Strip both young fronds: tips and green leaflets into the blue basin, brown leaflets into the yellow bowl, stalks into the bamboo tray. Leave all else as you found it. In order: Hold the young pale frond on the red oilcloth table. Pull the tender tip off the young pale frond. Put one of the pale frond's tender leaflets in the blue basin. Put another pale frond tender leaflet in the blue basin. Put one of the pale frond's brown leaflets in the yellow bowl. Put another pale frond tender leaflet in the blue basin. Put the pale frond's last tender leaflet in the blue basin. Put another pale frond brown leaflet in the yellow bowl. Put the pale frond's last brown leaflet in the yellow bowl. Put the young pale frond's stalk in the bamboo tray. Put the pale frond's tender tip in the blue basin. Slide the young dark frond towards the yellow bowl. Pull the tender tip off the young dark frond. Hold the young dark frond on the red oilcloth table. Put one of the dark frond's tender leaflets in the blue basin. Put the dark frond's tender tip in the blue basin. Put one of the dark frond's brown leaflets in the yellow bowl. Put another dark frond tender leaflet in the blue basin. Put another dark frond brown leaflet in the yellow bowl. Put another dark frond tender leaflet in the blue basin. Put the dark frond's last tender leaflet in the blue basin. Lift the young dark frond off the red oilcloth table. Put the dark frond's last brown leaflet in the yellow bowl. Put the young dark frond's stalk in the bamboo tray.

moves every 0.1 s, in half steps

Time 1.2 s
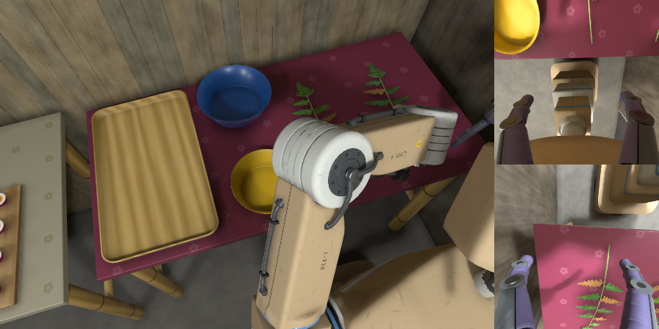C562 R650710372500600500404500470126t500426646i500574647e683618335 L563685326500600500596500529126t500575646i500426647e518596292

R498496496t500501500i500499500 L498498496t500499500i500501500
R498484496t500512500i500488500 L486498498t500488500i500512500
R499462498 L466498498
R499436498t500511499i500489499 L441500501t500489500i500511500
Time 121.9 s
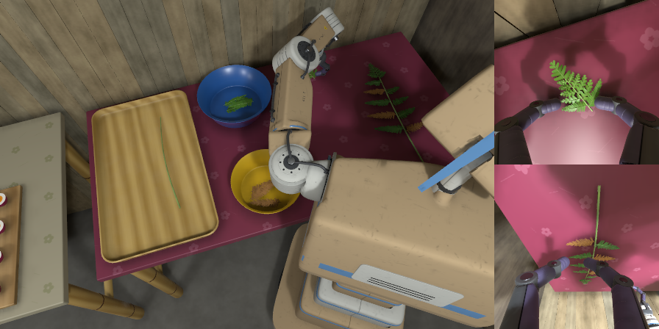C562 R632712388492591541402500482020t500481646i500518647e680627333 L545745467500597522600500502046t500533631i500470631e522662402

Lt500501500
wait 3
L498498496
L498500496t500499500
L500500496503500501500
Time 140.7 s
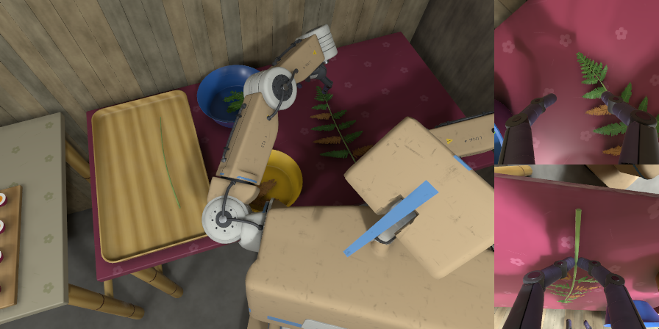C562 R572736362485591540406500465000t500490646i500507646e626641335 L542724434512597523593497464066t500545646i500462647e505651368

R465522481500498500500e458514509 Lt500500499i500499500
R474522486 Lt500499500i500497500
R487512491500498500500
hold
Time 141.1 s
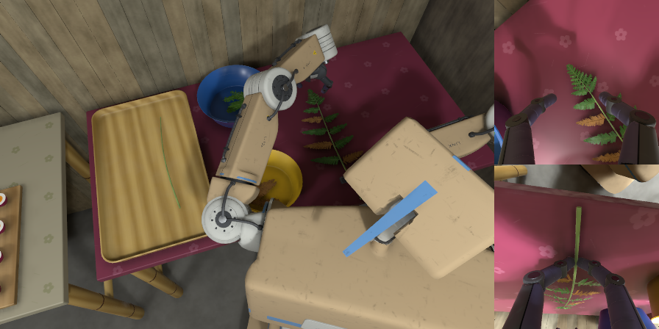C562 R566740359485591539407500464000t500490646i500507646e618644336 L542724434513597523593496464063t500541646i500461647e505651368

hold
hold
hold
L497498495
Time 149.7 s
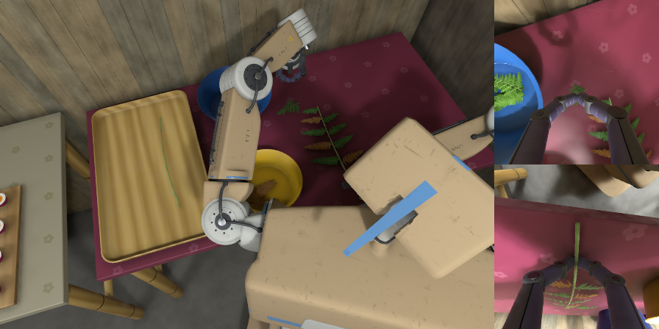C562 R567740355485591539407500464001t500490645i500508646e618643336 L525715436509596525600492496000t500508646i500495647e492644369

Rt500497500i500502500
Rt500495500i500504500
Rt500491500i500510500 Li500504498
Rt500494500i500508500
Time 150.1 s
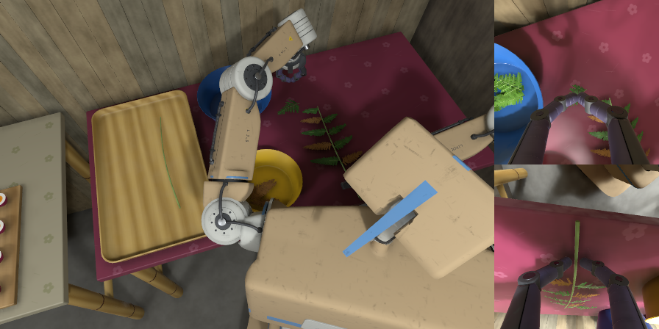C562 R567740355485591539407500464014t500483645i500514646e618643336 L525715436509596525600492496000t500508646i500495647e492644369

Ri500506500 Lt500498498
hold
hold
Rt500500501
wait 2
R499498503500502500500
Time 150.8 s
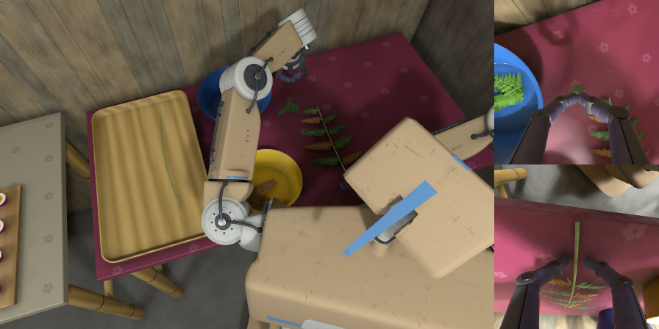C562 R567740355485591539407500464020t500481646i500518646e618643336 L525715436509596525600492496000t500508645i500495646e492644369

R498498510500504500500
R497498512500504500500
R495498513500504500500
R496498511
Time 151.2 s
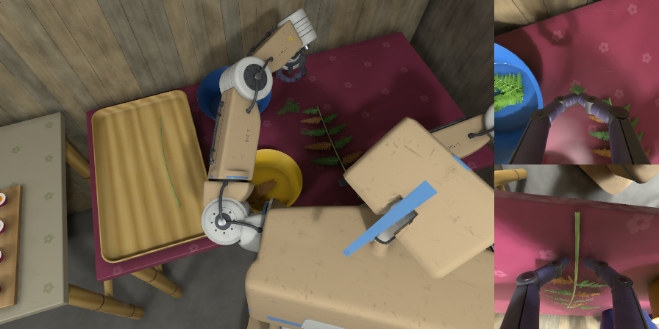C562 R566740358486591539406500467020t500481646i500518646e618644336 L525715436509596525600492496000t500508645i500495646e492644369

R499498503
hold
hold
Rt500506500i500495500
hold
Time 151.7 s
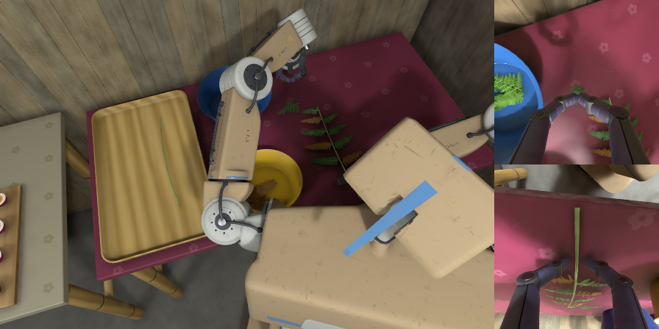C562 R566740358486591539406500467018t500482646i500517646e618644336 L525715436509596525600492496000t500508645i500495646e492644369

Rt500506500
Rt500506500i500495500
Rt500506500i500495500
Rt500506500i500495500
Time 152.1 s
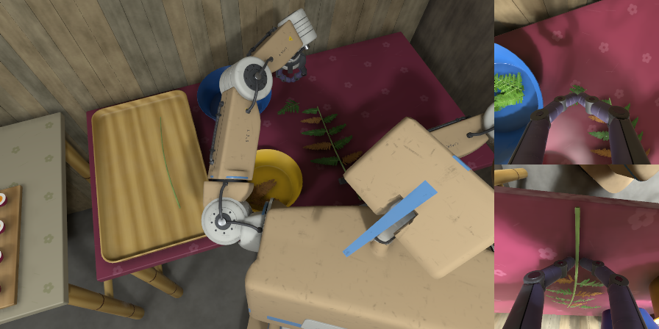C562 R566740358486591539406500467004t500491646i500511647e618644336 L525715436509596525600492496000t500508645i500495646e492644369

Rt500505500i500495500
Rt500504498i500495498
Rt500508496i500487494
Rt500511494i500482491
Rt500508496i500487494
Rt500505497i500492496 Li500503498
Lt500498499
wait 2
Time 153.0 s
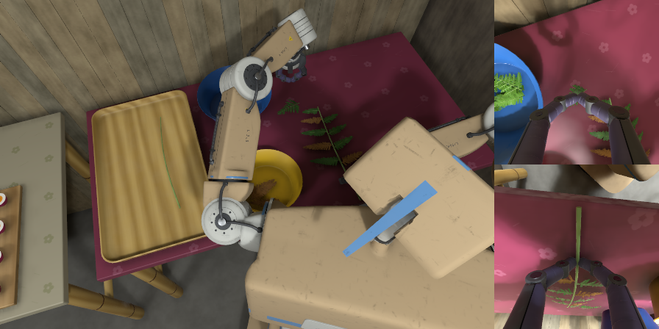C562 R566740358486591539406500467000t500492646i500509646e618644336 L525715436509596525600492496000t500508645i500495646e492644369

Rt500506497i500491496 L517500483499498498500t500499499i500503499
Rt500507497i500490496 L532502474499492498500t500504500i500496500
L532502474494482496500t500511501i500488501
L526502479490472493500t500514501i500483501
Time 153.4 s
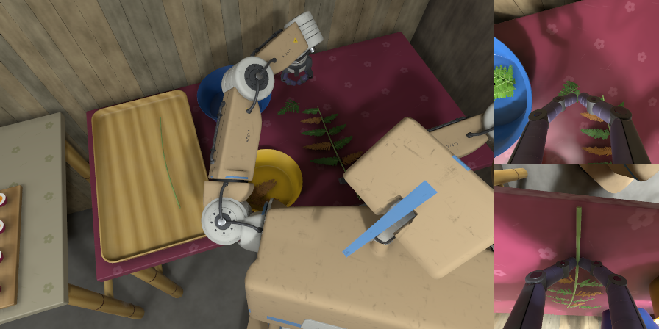C562 R566740358486591539406500467000t500493646i500509646e618644336 L530716433509597524599490503004t500512645i500492646e494644369

L519502484490468493500t500510501i500486501
L516502486490466493500i500492500
L514504487490466493500
L511504486490466493500
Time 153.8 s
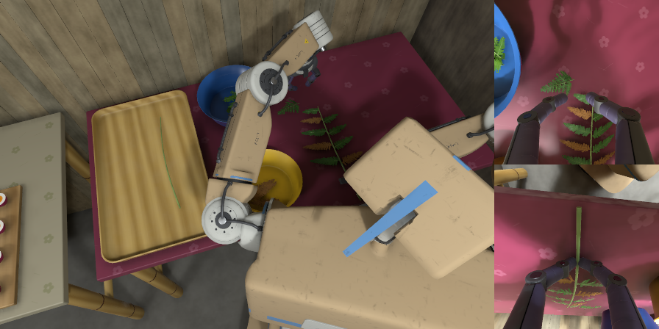C562 R566740358486591539406500467000t500493646i500509646e618644336 L534717430509598519595486529027t500522646i500479647e502648368

L509504487489466492500t500499500i500501500e532518494
L510504489488466493500i500501500e531514495
L508504489490466493500e525516497
L507504488490466493500t500499500i500501500e525522497
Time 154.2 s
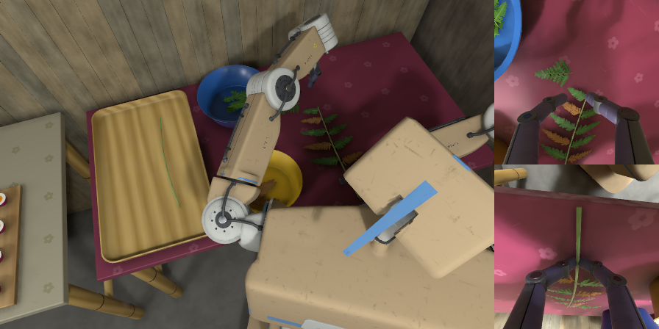C562 R566740358486591540406500467000t500493646i500509646e618644336 L536718429510599513583485554026t500521646i500479647e507650367

L507506488489466492500
L508504489490468493500
L507506488490468493500e509514500
L506506489490466493500e504512503
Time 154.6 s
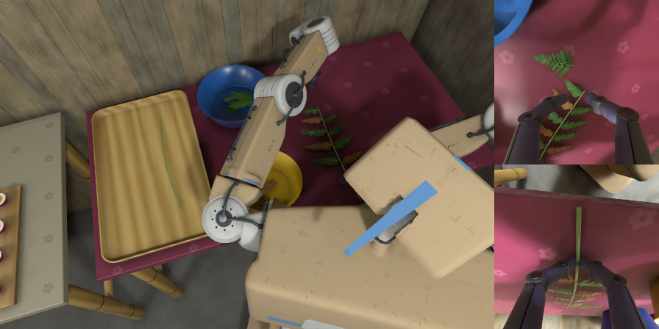C562 R566740358486591539406500467000t500493646i500509646e618644336 L538720427513599508566486574024t500521646i500480647e511654367

L504508489489466492500e498512501
L507508490489466492500e496510502
L507508490490466493500e500512504
L505508491490468493500e497512504
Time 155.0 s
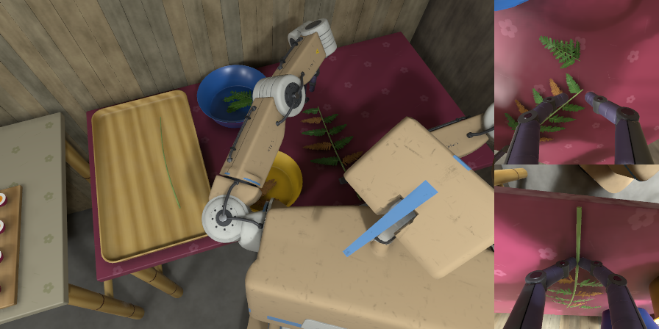C562 R566740358486591539406500467000t500493646i500509646e618644336 L540722426516599504543489590024t500521646i500480647e511655367

L506508489489468492500e494510505
L506510489489466492500e495514504
L506512489490464493500
L504514489490466493500
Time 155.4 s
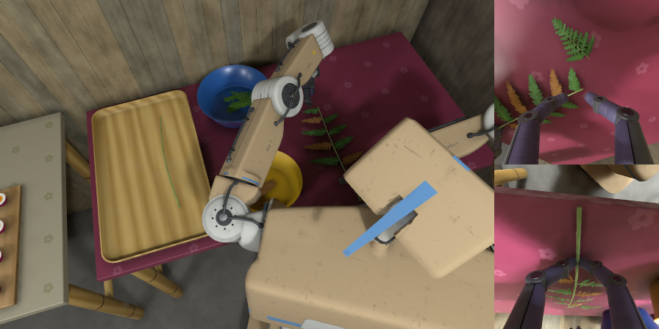C562 R566741358486591539406500467000t500493646i500509646e618644336 L541725425521598501519495598024t500521646i500480647e510658368

L505516491489466492500e490514507
L507522490489468492500e488516508
L504540489494480496500e498530505
L505556491497492499500
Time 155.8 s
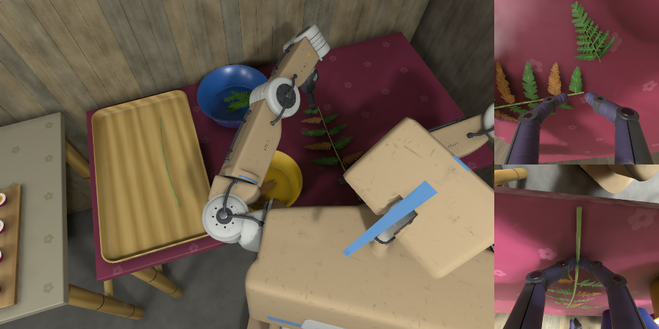C562 R566740358486591539406500467000t500493646i500509646e618644336 L543731424526597499497502600024t500521646i500480647e508662369

L501552493
L499540494
L499520494502500499500
L499504494
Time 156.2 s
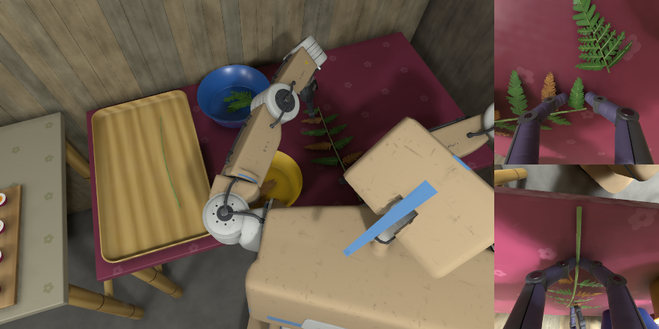C562 R566740358486591539406500467000t500493646i500509646e618644336 L543740424526597499496502600023t500521646i500481646e508667370

hold
hold
Lt500495500i500504500
hold
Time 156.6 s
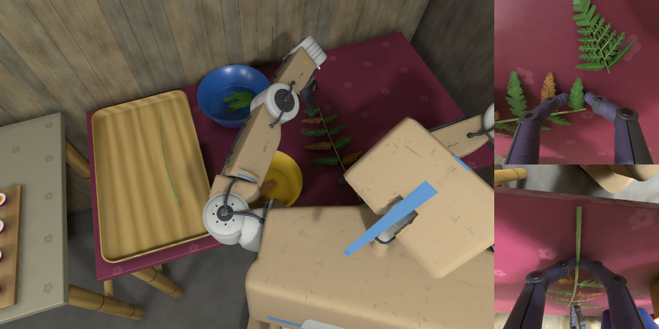C562 R566740358486591539406500467000t500493646i500509646e618644336 L543740424526596499496502600020t500519646i500482646e508667370

Lt500495500
Lt500499499i500501499
Lt500497498i500505498
hold
Lt500496499
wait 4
L498498492
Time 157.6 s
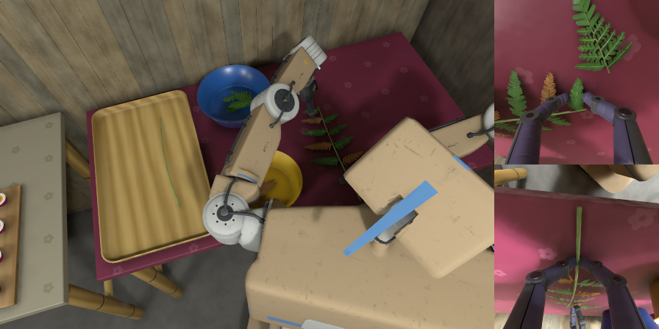C562 R566740358486591539406500467000t500493646i500509646e618644336 L543740424526596499496502600017t500517646i500483646e508667370

L498498490
hold
hold
hold
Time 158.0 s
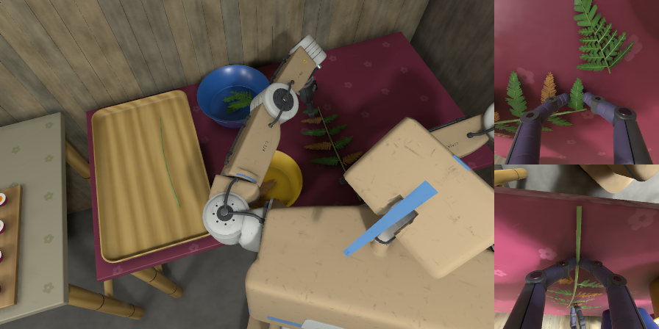C562 R566740358486591539406500467000t500493646i500509646e618644336 L543740424526596499496502600017t500517646i500483646e508667370

L499498494t500496499i500505499
L498498496t500495498i500507498
L497498499t500494498i500508498
L497496499t500497499i500505499
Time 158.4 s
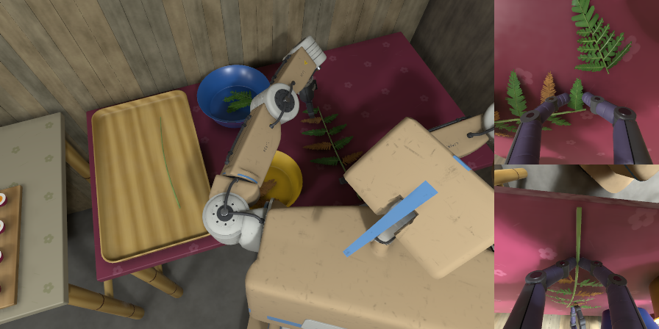C562 R566740358486591540406500467000t500493646i500509646e618644336 L543740424526596499496502600017t500516646i500483646e508667370

L496494502
L495492504
Ri500488495 L495492504i500506498
Ri500489495 L495488504
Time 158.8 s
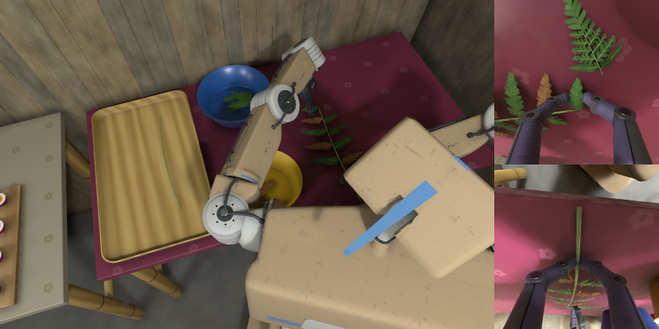C562 R566740358486591539406500467000t500493646i500509646e618644336 L542739426526597499496502600017t500516646i500483647e508667370

L496468502
L492446497
R501496497 L480424496501498502500
L466410498502500504500
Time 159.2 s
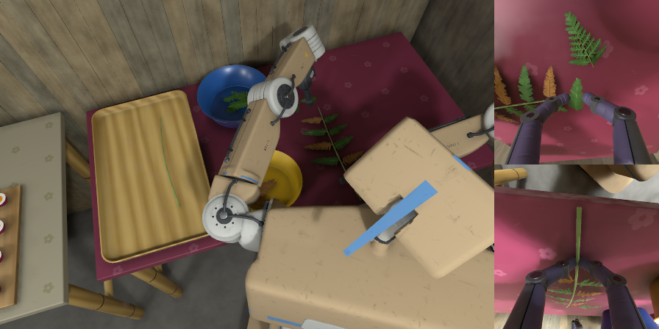C562 R566740358486591539406500467000t500493646i500509646e618644336 L539726427525597500496502600017t500517646i500483647e507660370

L443414500504500509500
L423434501506500513500t500496499i500507498e475456494
L409458503508500516500i500508497e461462501
L399478505508500518500t500495499i500509497e445464501
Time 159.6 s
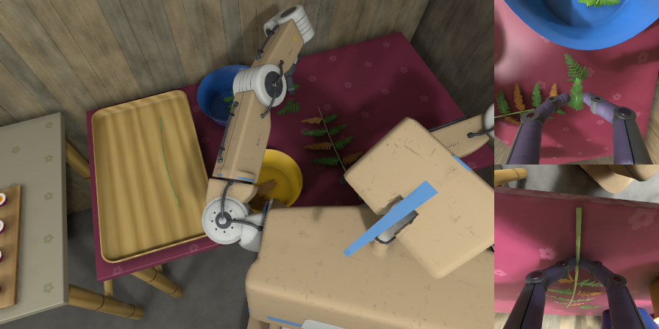C562 R566740358486591539406500467000t500493646i500509646e618644336 L522714430516599505496496600017t500517646i500484646e500649369

L396500505508500518500t500494498i500510496
L399518505508500518500t500493497i500510496
L401532506508500516500t500494498i500509497
L405540505507500514500t500494498
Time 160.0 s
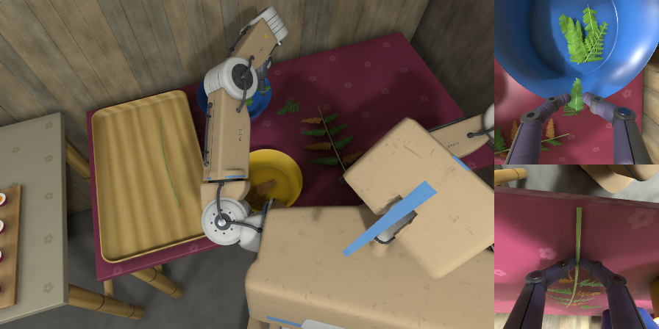C562 R566740358486591539406500467000t500493646i500509646e618644336 L499720432504599511497490599016t500516646i500484646e484645370

L411552504505500511500i500510497
L421558506i500510496
L438554505502500504500t500496499i500507498
L461540501i500506498e480538509
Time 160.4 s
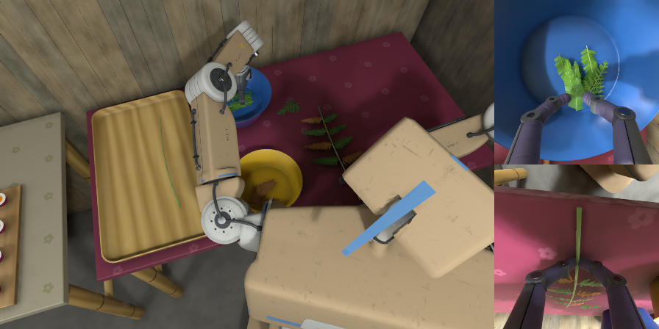C562 R566740358486591539406500467000t500493646i500509646e618644336 L484732434500599512497488599016t500517646i500484646e473650371

L481522498t500497499i500505499
Li500504499
hold
Li500505498
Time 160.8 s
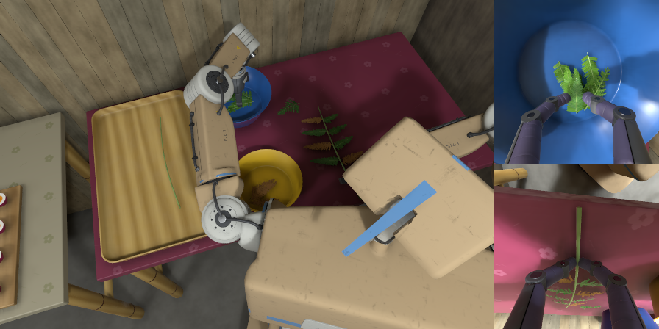C562 R566740358486591539406500467000t500493646i500509646e618644336 L482734434500599512497488599017t500517646i500483647e471653372

hold
hold
L503496496
L504496498
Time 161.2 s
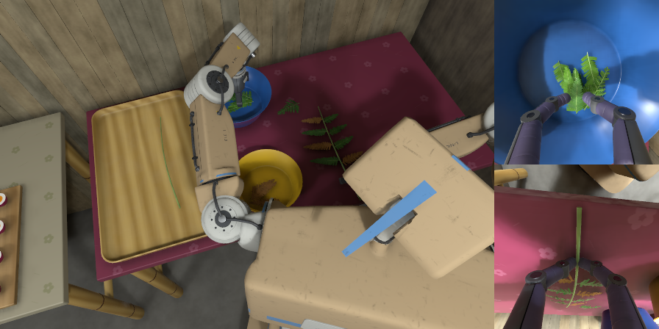C562 R566740358486591539406500467000t500493646i500509646e618644336 L482734434500599512497488599017t500517646i500483646e471653372

hold
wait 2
L502498495t500499499i500503499
Lt500501500i500501500
L500500496t500502500i500498500
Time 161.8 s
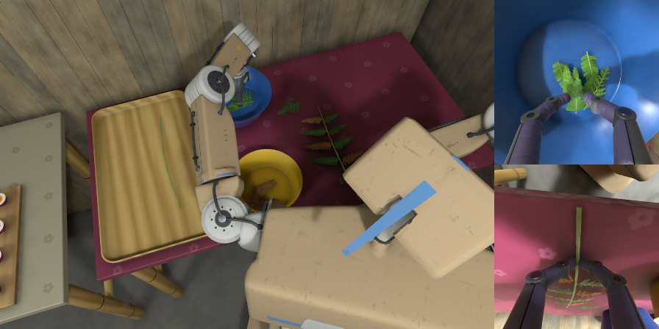C562 R566740358486591539406500467000t500493646i500509646e618644336 L483734435500599512497488599018t500518646i500483647e472654372

L502496495t500504500i500495500
L514478493t500506500i500493500
L530458488500498500500
L550444483499492498500i500497500
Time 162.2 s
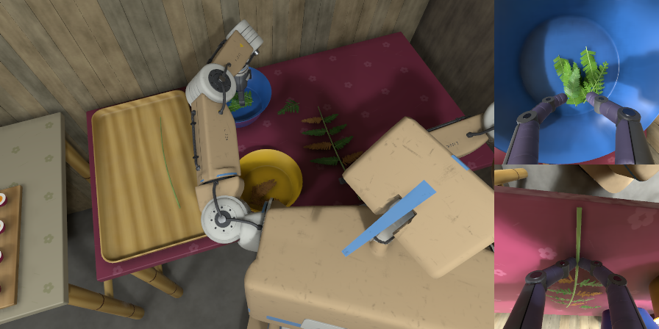C562 R566740358486591539406500467000t500493646i500509646e618644336 L485730434500599512497488599029t500523646i500478647e473651372

L566434480499486498500
L565444478498476496500
L561456480499468494500
L556466483499466494500e541484494
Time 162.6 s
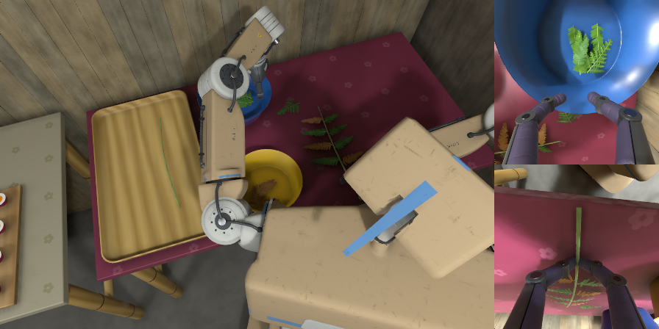C562 R566740358486591539406500467000t500493646i500509646e618644336 L499718431501599512479488597031t500524646i500477647e481646370

L551472483497466495500e542482491
L547474482499466494500
L545478483499464494500
L543482484499464494500e536498496
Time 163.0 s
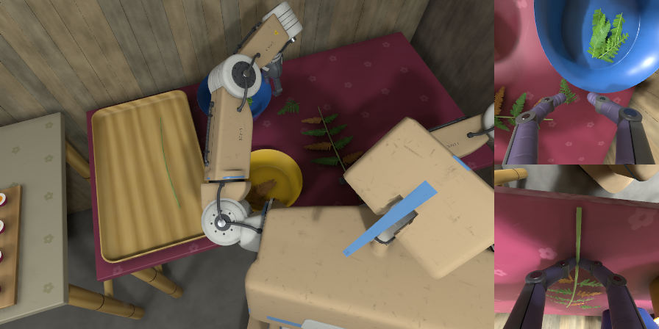C562 R566740358486591539406500467000t500493646i500509646e618644336 L510713428502599512453491588031t500524646i500477647e488642369

L543484484499466494500e532494494
L543486484499464494500e532494494
L542488485499464494500e531498495
L540490486498464492500e529500495
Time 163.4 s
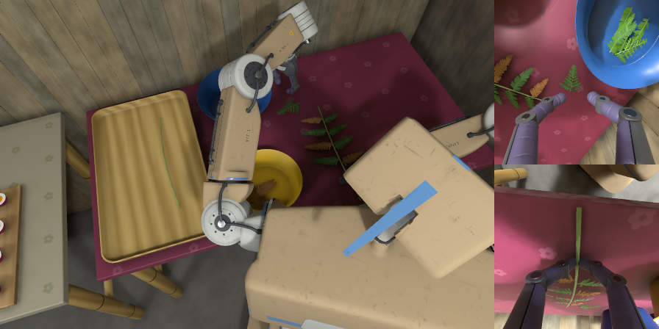C562 R566740358486591539406500467000t500493646i500509646e618644336 L520710425503599512431494572031t500524646i500477647e493640367

L540494486498466492500e527502496
L540498486499466494500e525504497
L538504487499466494500
L538516487499470494500
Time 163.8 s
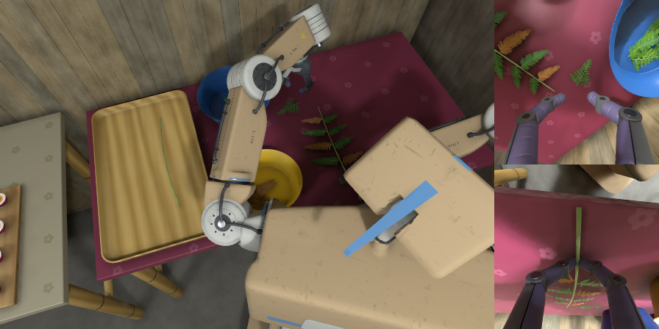C562 R566740358486591539406500467000t500493646i500509646e618644336 L528710423505599512414498551031t500524646i500477647e498640366

L536530487500476496500
L522536490
L508534494
L500518496
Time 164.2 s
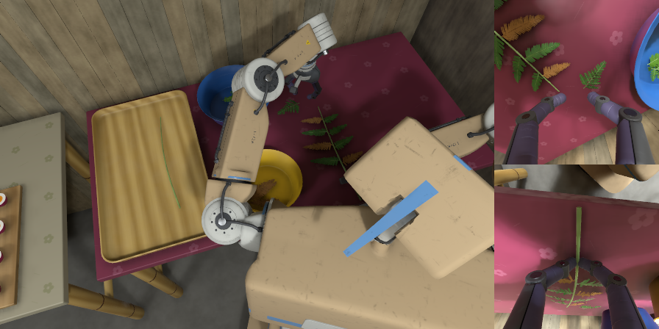C562 R566740358486591539406500467000t500493646i500509646e618644336 L534718422506599513409500542031t500524646i500477647e498645368

L498504496
hold
hold
hold
L498498496500498500500
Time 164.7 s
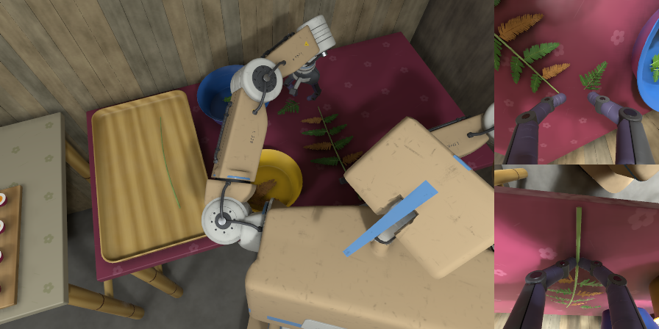C562 R566740358486591539406500467000t500493646i500509646e618644336 L533719422506599513409500542031t500524646i500477647e498645368

Lt500502501i500497501
Lt500514504i500485504
Lt500530504i500467504
Lt500543500i500457500
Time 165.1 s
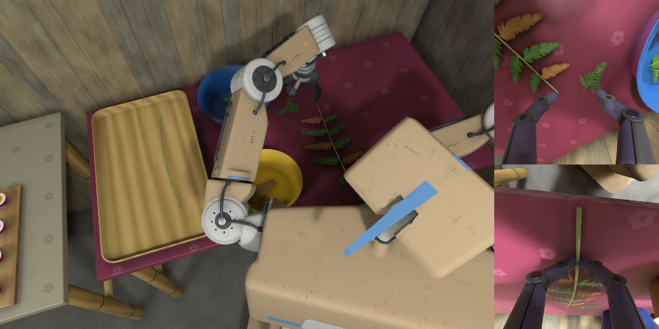C562 R566740358486591539406500467000t500493646i500509646e618644336 L533719422506599513409500541072t500545651i500456651e498645368

Lt500534497i500463496
Lt500522495
Lt500510497i500490497
hold
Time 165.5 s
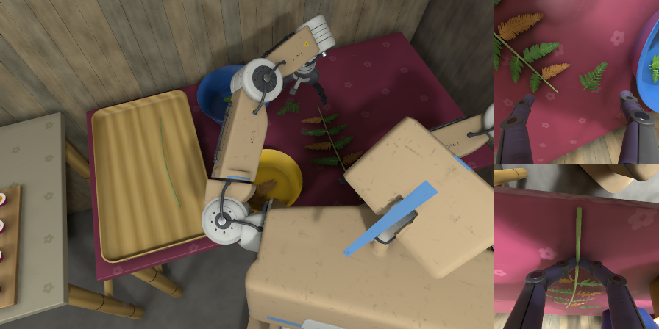C562 R566740358486591539406500467000t500493646i500509646e618644336 L533719422506599513409500541126t500574646i500427647e498645368

hold
Lt500499500
L500500496502500499500t500487500i500512500
L498502496504500498500
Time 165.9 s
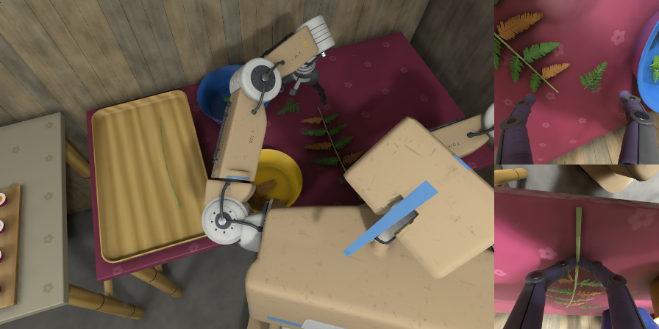C562 R566740358486591539406500467000t500493646i500509646e618644336 L533719422506599514409500541119t500568647i500433647e497645368

L498504496505500497500t500489499i500511499
L499506498505498497500t500493499i500510499
L499506498505498497500t500494500i500511500
L499504498505498497500t500494500i500512500
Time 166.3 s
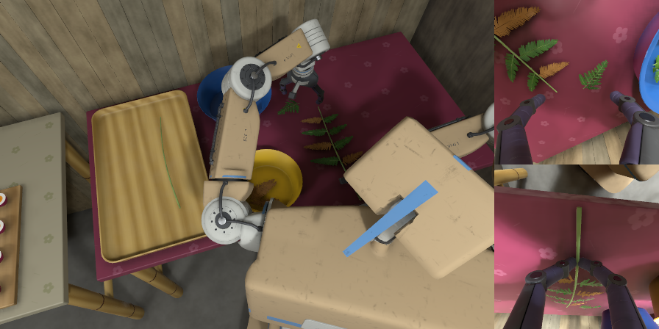C562 R566740358486591539406500467000t500493646i500509646e618644336 L533721423508598518409500540095t500558646i500446647e493645369

L499504498505498497500t500494500i500512499
L497506499505500497500t500493500i500512495
L499504498505500497500t500493500i500512490
L499504498507498497500t500492500i500506493
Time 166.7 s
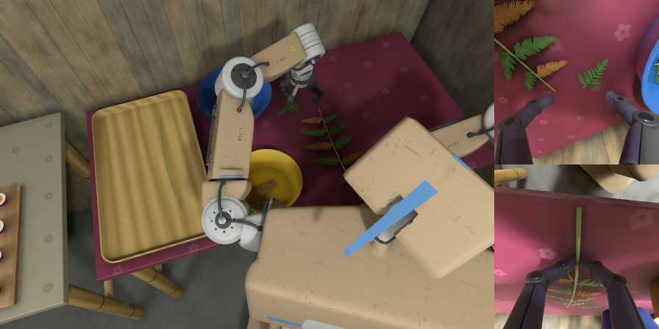C562 R566740358486591539406500467000t500493646i500509646e618644336 L533722423510597522408500540071t500549646i500462640e488646370

L499506498507498497500t500492497i500504493
L499506498505498497500t500492494
L498508501504500498500t500492491
L494516505i500501499
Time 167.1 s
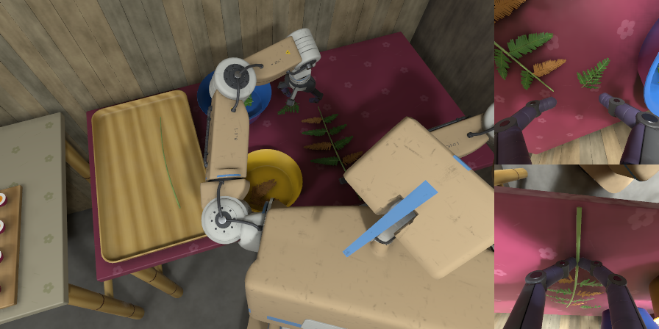C562 R566740358486591539406500467000t500493646i500509646e618644336 L532725424511596525408500539058t500539639i500464635e485647371

L491524509t500496495
L492526511t500499502i500504499
L493526512t500502502i500501500
L491528513t500499499
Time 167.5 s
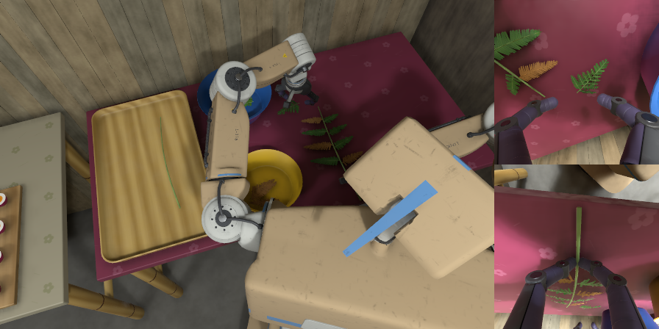C562 R566740358486591539406500467000t500493646i500509646e618644336 L530731427511596525408500539055t500538639i500466635e485651372

L491528513t500499497i500498500
L490528511t500498497
L490526511i500499500
L492526511t500500499
